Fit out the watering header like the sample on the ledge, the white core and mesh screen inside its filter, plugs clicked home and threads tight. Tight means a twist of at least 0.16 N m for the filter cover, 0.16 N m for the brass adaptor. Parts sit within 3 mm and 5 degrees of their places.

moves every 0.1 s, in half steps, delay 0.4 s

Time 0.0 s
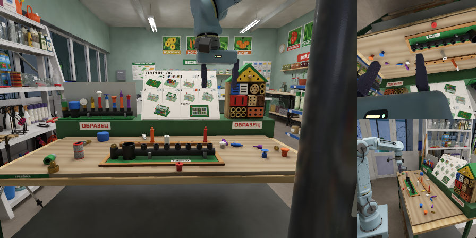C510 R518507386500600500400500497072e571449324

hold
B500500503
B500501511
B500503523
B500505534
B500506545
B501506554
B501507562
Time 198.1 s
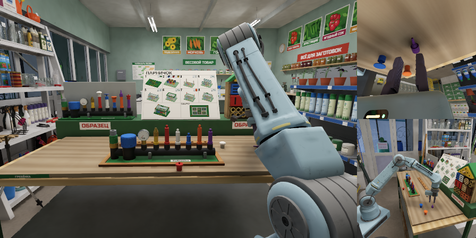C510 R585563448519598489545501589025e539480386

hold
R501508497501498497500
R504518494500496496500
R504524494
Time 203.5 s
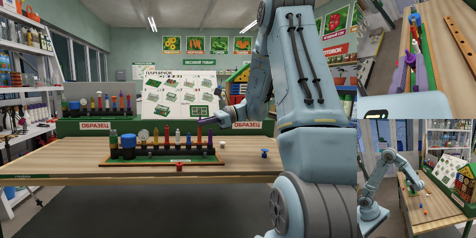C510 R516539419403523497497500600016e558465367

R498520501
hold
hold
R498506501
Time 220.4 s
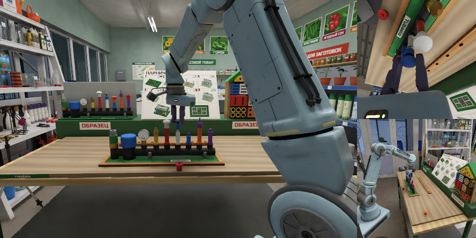C510 R496539418500600500427500569026e526459347

R499518498
R499522498
R500526500
R500528500
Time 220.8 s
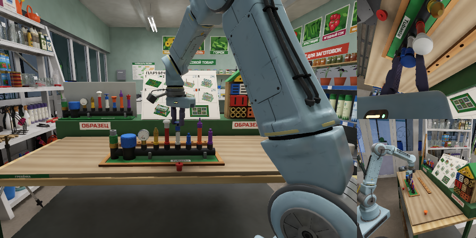C510 R496540419500600500427500569026e525459348

hold
R499518498498500501500
R499514498
R499508498
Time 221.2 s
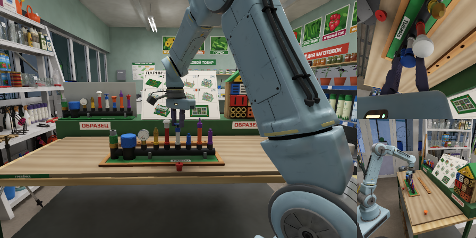C510 R496541419500600500427500569026e525459348

R499504498
R499500498
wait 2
R500500500500500500510
R498500501500500500507
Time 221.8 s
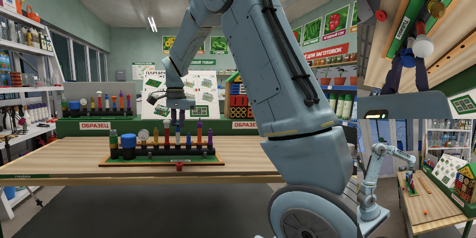C510 R496541419500600500427500569026e525459348

R497500503
R497496503
R499476503
R507456502500494500504
R537444501500482500500
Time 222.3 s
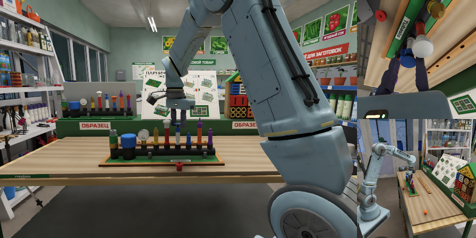C510 R496541419500600500427500569033e525459348

R569446501500474500500
R593468502500470500500
R607494503500470500500
R611512504500474500500
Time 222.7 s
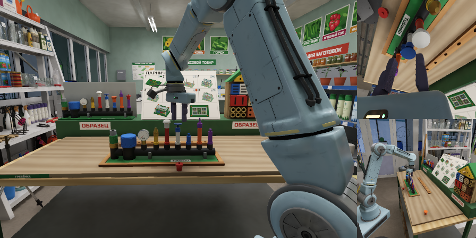C510 R497535419500600500425500566037e526459348

R611522504500476500500
R610530502500478500500
R608532503500478500500
R606534502500478500500
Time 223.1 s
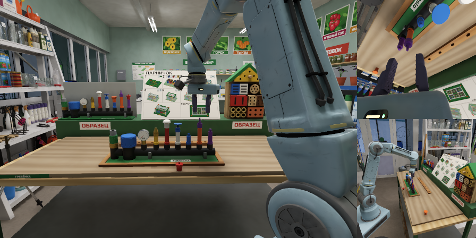C510 R518529420500600500412500548037e535455344

R607538503499480498500
R605540504499480498500
R605542504500480500500
R604544502500480500500
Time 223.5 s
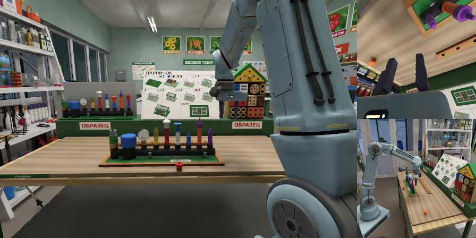C510 R542536421500600500405500531037e542455344

R602544503502480499500
R602546503502478499500
R601548501500478500500
R587546503500480500500
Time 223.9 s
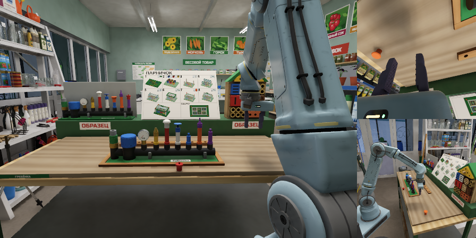C510 R566545423500600499401500517037e547456351

R570542503502482499500
R546534501501488497500
R520526501499494498500
R504516500500496500500
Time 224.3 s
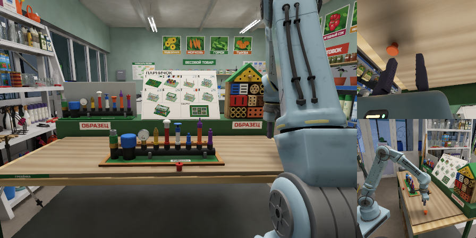C510 R588556423499600499400499500037e556461360

hold
hold
R500498500
hold
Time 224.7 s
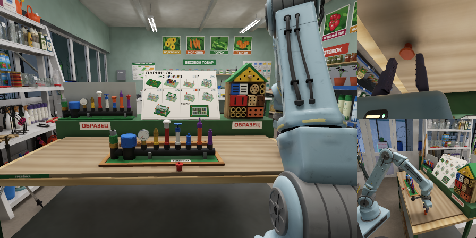C510 R596562424500600500400500492037e561464366

hold
R501514502
R501526504
R501526504499500498500
R502518499
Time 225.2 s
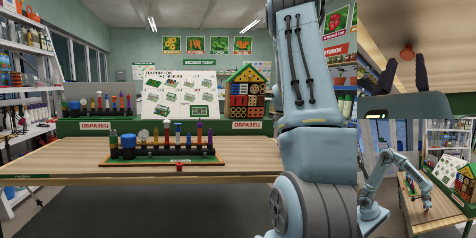C510 R596563424500600500400500491037e562464366

R504510499
R506504500
hold
hold
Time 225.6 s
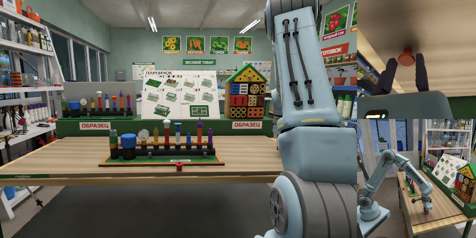C510 R597567424501600500400501491037e562466369

R500500500500500500481
hold
hold
hold
hold
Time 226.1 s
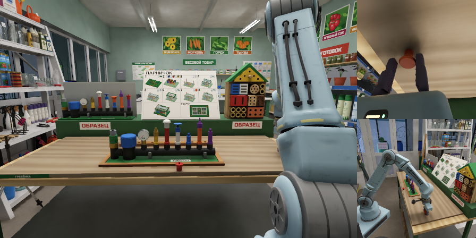C510 R597568424501600500400501491037e563467369

hold
hold
hold
R489480500
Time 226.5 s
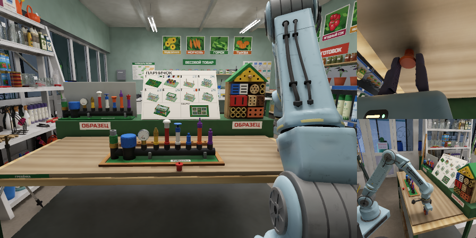C510 R597568424501600500400501491028e563467369

R473456498500496500500
R447438495500490500500
R422434494500484500500
R408430491500480500500
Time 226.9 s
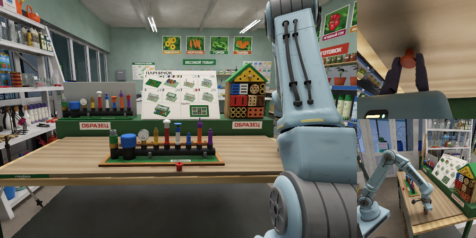C510 R597568424501600500400501491027e563467369

R408430489501480502500
R406430491501478502500
R406432491500476500500
R406436491498476501500
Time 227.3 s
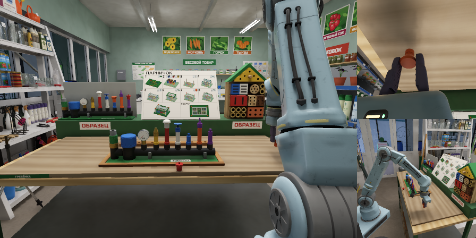C510 R586556423501600500401501484027e557461360

R402438491498476501500
R400440492500476500500
R398444491500474500500
R396450491500474500500
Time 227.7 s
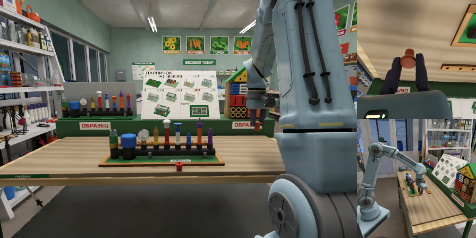C510 R566540421501600501405501468027e550455347

R391458491500472500500
R391472491498474501500
R391490491499474503500
R396526491501478502500
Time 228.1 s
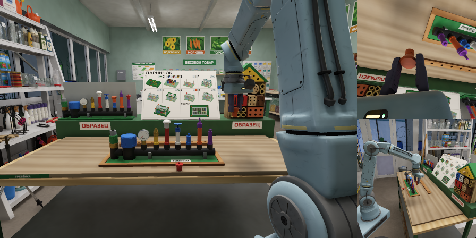C510 R544527418501600501413501451027e547453339

R415558492500484500500
R443578497500490500500
R471578498
R491560499
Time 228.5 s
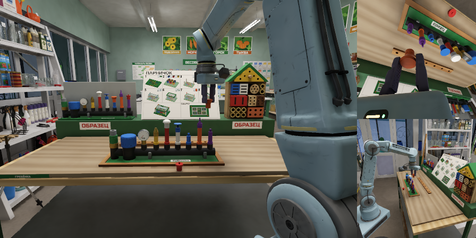C510 R519521416501600500425501434027e542453338

R498538501500500500500
R500518500
hold
hold
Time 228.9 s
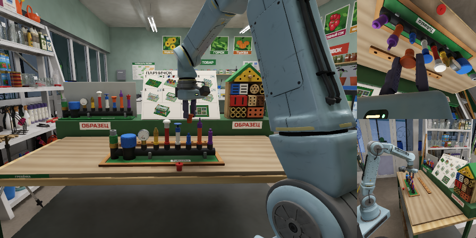C510 R506536414501600500431501428027e537455344

hold
R502502499
R502506499
R502510499497500499500
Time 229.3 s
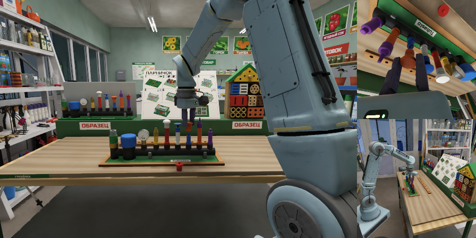C510 R505541414501600500431501428027e536456346

R502512499
R501512502
R500510500
R500514500
R500518500
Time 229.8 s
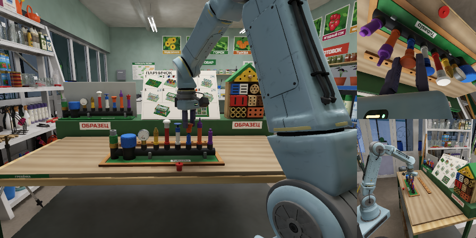C510 R506542414501600499431500428027e536456346

R500518500
R502518499
R502522499
R502524499498500501500
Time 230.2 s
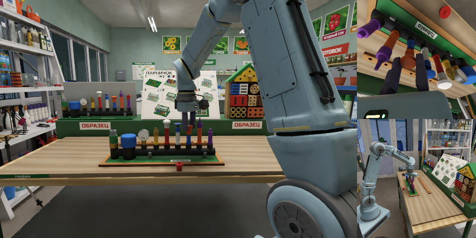C510 R506544414501600500431501428027e535456347

hold
hold
R502516499
R502512499
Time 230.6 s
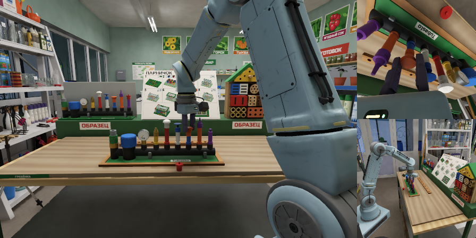C510 R506546414501600500431501428027e535456348

R502506499
R502502499
R502500499
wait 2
R500500500500500500510
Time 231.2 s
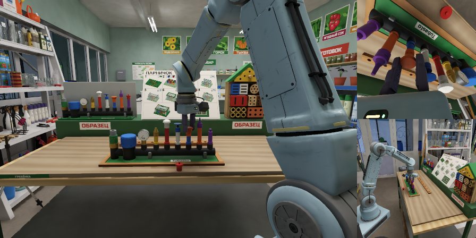C510 R506546414501600500431501428027e535457347

R499500498500498500508
hold
R497496497
R497480497
R497464493500502500496
R487464466
